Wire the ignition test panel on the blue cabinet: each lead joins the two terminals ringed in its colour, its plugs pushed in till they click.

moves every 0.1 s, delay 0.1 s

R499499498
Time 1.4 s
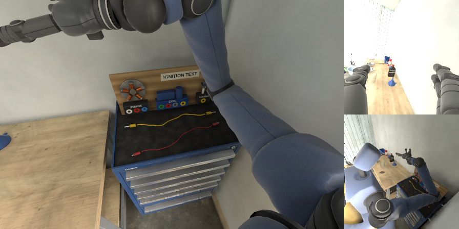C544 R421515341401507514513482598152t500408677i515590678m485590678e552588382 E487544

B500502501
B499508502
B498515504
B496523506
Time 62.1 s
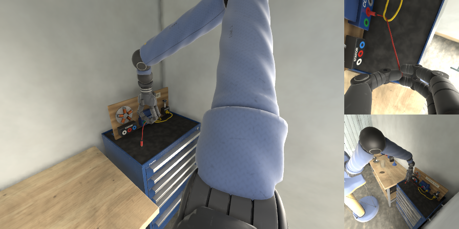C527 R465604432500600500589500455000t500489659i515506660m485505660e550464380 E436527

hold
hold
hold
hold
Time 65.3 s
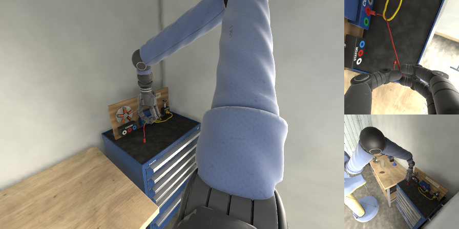C527 R465604432500600500589500455000t500489659i515505660m485505660e550464380 E436527

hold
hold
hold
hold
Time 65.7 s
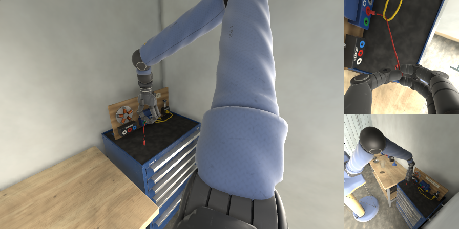C527 R465604432500600500589500455000t500489659i515505660m485505660e550464380 E436527

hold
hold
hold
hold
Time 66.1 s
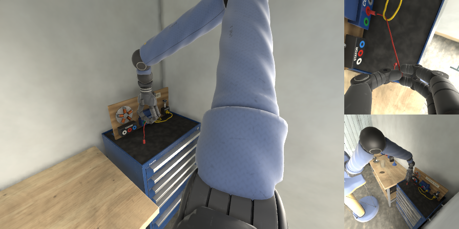C527 R465604432500600500589500455000t500489659i515506660m485505660e550464380 E436527

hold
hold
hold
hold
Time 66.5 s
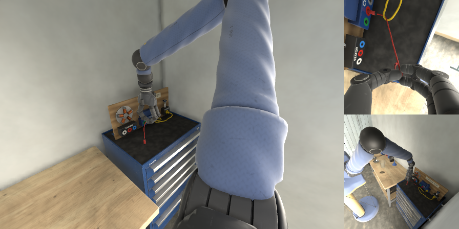C527 R465604432500600500589500455000t500489659i515506660m485505660e550464380 E436527

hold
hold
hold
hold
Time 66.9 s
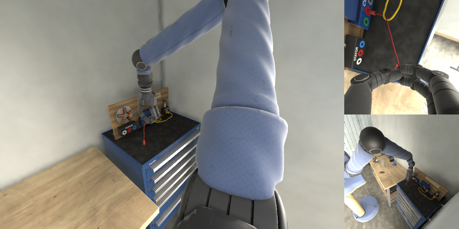C527 R465604432500600500589500455000t500489659i515506660m485505660e550464380 E436527

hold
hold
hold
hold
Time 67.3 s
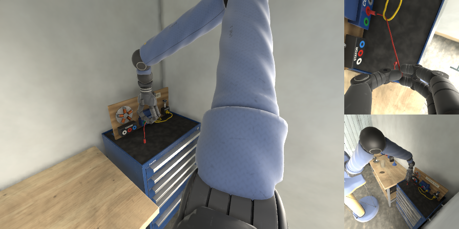C527 R465604432500600500589500455000t500489659i515506660m485505660e550464380 E436527

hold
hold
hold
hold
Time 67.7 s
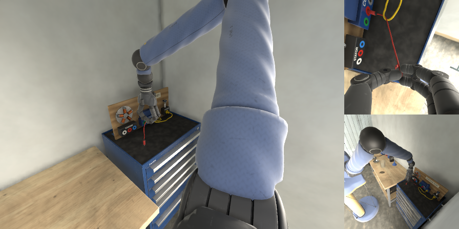C527 R465604432500600500589500455000t500489659i515506660m485505660e550464380 E436527

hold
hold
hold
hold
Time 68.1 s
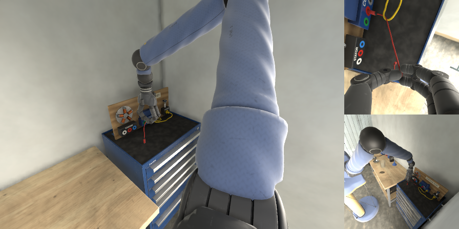C527 R465604432500600500589500455000t500489659i515506660m485505660e550464380 E436527

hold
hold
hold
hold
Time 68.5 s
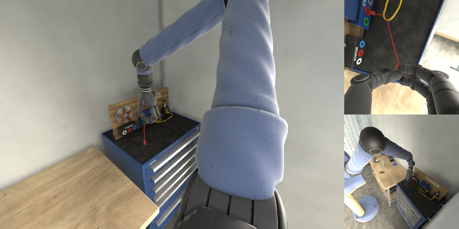C527 R465604432500600500589500455000t500489659i515506660m485505660e550464380 E436527

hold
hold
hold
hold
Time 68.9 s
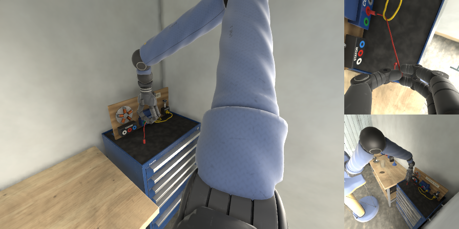C527 R465604432500600500589500455000t500489659i515506660m485505660e550464380 E436527

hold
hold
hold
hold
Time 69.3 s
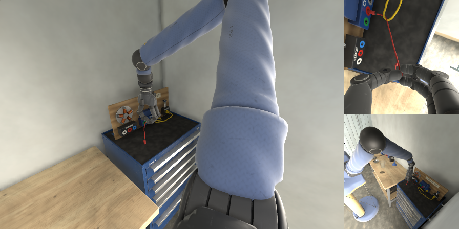C527 R465604432500600500589500455000t500489659i515506660m485505660e550464380 E436527

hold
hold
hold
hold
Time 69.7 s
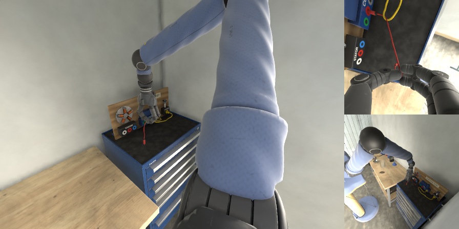C527 R465604432500600500589500455000t500489659i515506660m485505660e550464380 E436527

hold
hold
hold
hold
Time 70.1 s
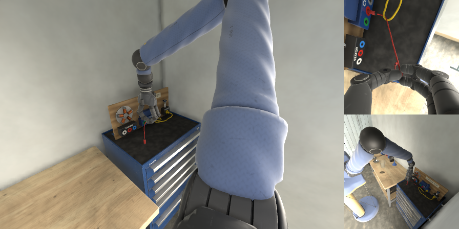C527 R465604432500600500589500455000t500489659i515506660m485505660e550464380 E436527

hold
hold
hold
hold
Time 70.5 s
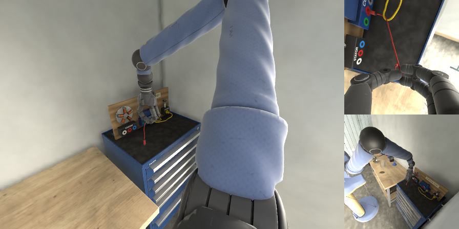C527 R465604432500600500589500455000t500489659i515506660m485505660e550464380 E436527

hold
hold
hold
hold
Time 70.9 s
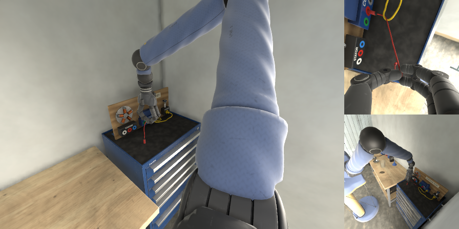C527 R465604432500600500589500455000t500489659i515506660m485505660e550464380 E436527

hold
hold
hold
R504505502
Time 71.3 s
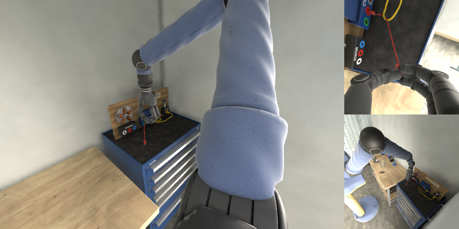C527 R465604432500600500589500455000t500489659i515506660m485505660e550464380 E436527

R509512506
R515517513501501500500
R520518519
R523518524500502500500
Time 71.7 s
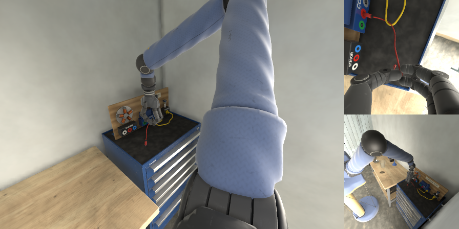C527 R469610437500600500589500454000t500489659i515506660m485505660e552467383 E436527

R524517526500503500500
R523517525501503500500
R523519523501503500500
R523522521501503500500
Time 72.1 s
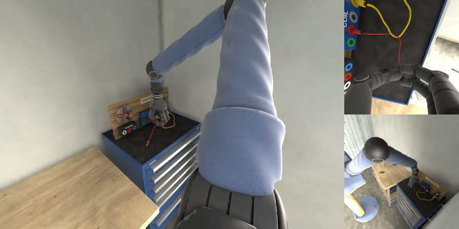C527 R479619448500600499587500451000t500489659i515506660m485505660e554473387 E436527

R522524520501503500500
R520527518501504500500
R518529516501503500500
R516530513501502500500
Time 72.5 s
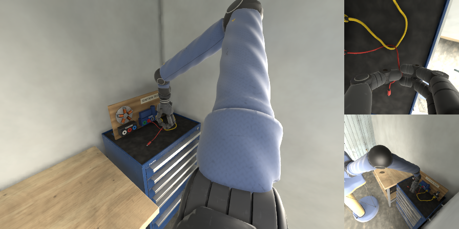C527 R489633458500600499584500446000t500489659i515506660m485505660e557484393 E436527

R514529510501502500500
R511523507
R506516505
R503508502
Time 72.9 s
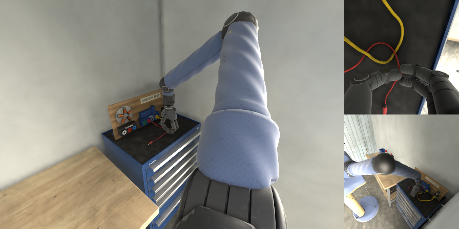C527 R493643462500600500583500445000t500489659i515506660m485505660e558490396 E436527

hold
R501498498
hold
hold
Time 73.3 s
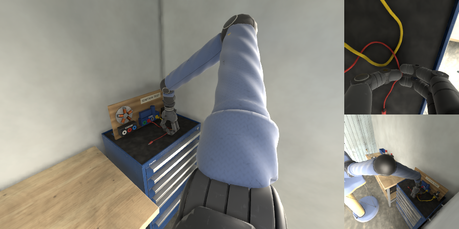C527 R494645462500600500583500445000t500489659i515506660m485505660e558491397 E436527

hold
R500499499t500503498i500498498m500499499
R500500499t500496499i500506499m500507499
Rt500488500i500516500m500516500
R501500498t500485501i500518501m500518501
Ri500515501m500515501
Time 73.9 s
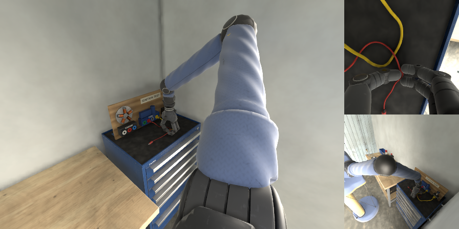C527 R494645462500600500583500445010t500482658i515515660m485514659e558492398 E436527

R500499499i500507500m500507500
R500499499
R500498498
R497492495
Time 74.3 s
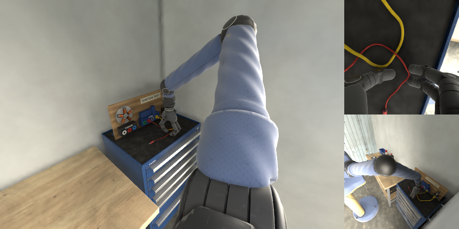C527 R494646462500600500583500445028t500474659i515525660m485524660e558492398 E436527

R492485492
R484479485500499500500
R476478479500497500500
R469479474500494500500
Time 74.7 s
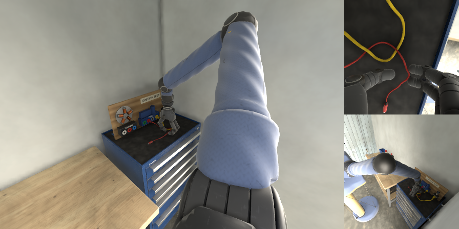C527 R489639458500600500584500446028t500474659i515525660m485524660e556487395 E436527

R465483470500492500500e481490499
R464488470500493500500
R466494472499495500500
R474497478
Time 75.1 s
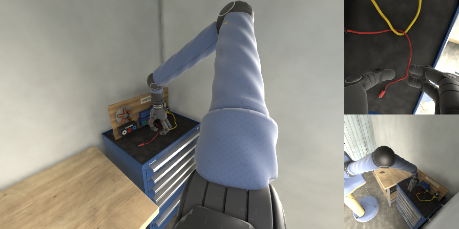C527 R474634446500600501589500454028t500474659i515525660m485524660e549483395 E436527

R482499484
R491499490
R496498495
hold
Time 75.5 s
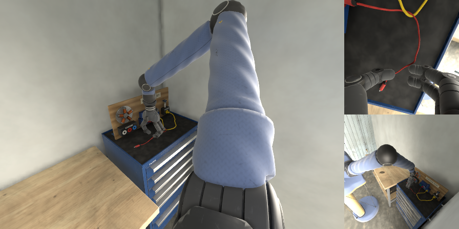C527 R467634441500600500589500455028t500474659i515525660m485524660e547483395 E436527

hold
hold
hold
hold
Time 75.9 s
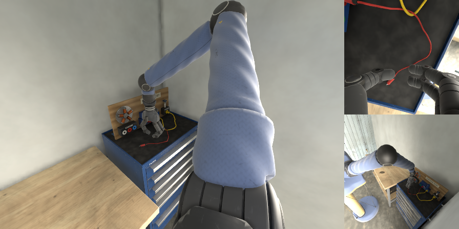C527 R467634441500600500589500455028t500474659i515525660m485524660e546483396 E436527

hold
R496498495501504500500t500502500
R492498491501511500500t500504498i500498499m500498499
R490498490500519500500t500502500i500497500m500498500
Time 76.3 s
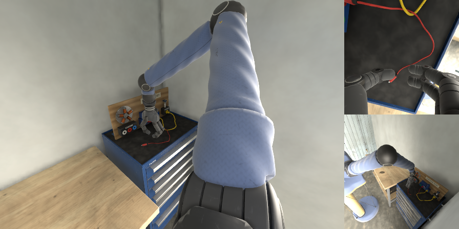C527 R466634440500600500588500453028t500474659i515525660m485524660e546483396 E436527

R490498490500525500500t500503498i500497499m500498499
R489498489500527501500t500506497i500496498m500496498
R488498488500525501500t500508496i500494497m500494497
R487497487500516500500t500499501i500499501m500500501
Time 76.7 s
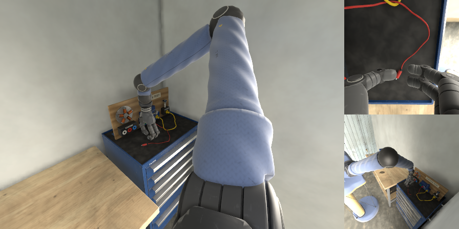C527 R461633436500600501564501423019t500480656i515521659m485521658e547488398 E436527

R487497487500507500500t500495503i500502502
R490498491
R496498495
hold
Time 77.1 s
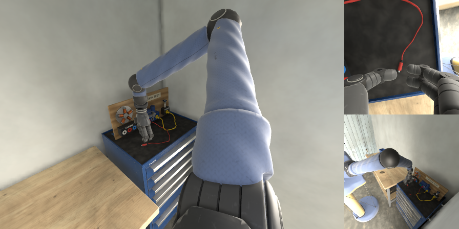C527 R456633432500600501555501417021t500477658i515521660m485521659e544488399 E436527

R500498498i500501500
hold
hold
R502506500500501500500
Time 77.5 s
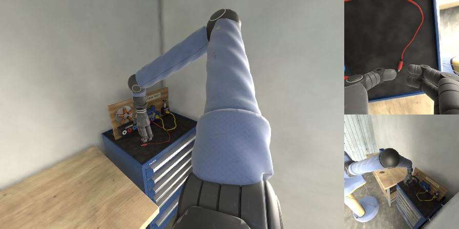C527 R456633432500600500555500417023t500476658i515522660m485522660e544488399 E436527

R504515502500502500500
R505522503500502500500
R504525502500503500500
R502521500
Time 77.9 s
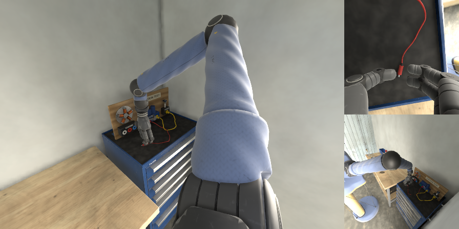C527 R457642433500600500553500415023t500476658i515522660m485522660e543493402 E436527

R501513498
R500506498
R500502498
hold
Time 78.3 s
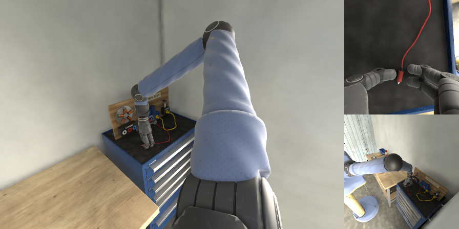C527 R457647433500600500552500415023t500476658i515522660m485522660e542496404 E436527

hold
R501504499t500505500i500496500m500496500
R501508500i500495500
R501506500t500505500i500495500m500495500
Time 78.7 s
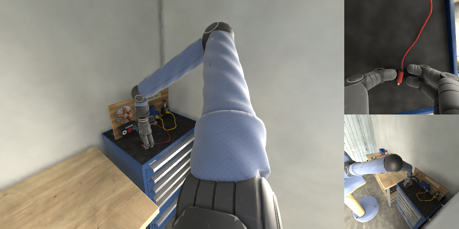C527 R457648433500600500552500415019t500479658i515521660m485520660e542497404 E436527

R501503499i500496501m500496501
Rt500502501i500496501m500496501
Rt500502501i500496501m500496501
Rt500503501i500496501m500496501
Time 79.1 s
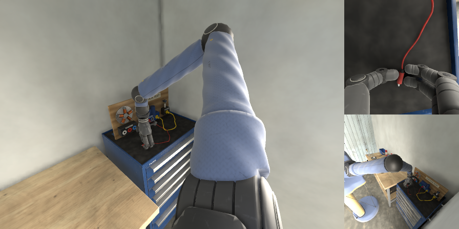C527 R457649434500600500552500415010t500483658i515515659m485515659e542497405 E436527

Rt500503501i500496501m500496501
Rt500500501i500496501m500496501
Rt500501499i500499500m500499500
Rt500506496i500496497m500496497
Rt500511493i500493495m500493495
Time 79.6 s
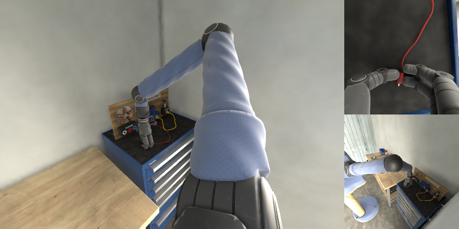C527 R457649434500600500552500415006t500483658i515512660m485512659e542497405 E436527

R501500499t500512494i500492496m500492496
R501495498i500491496m500491496
R501488498
R501481498500501500500i500491497m500491497e501491496
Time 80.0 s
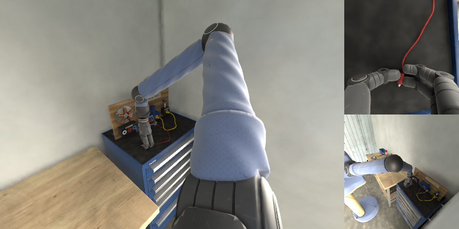C527 R457648433500600500552500415003t500486657i515512659m485512659e543496404 E436527

R500475498500507500500t500507497i500493498m500493498
R498473499500514500500t500508496m500493497
R492476504500522500500
R486480509500528500500t500510495i500492496m500491496
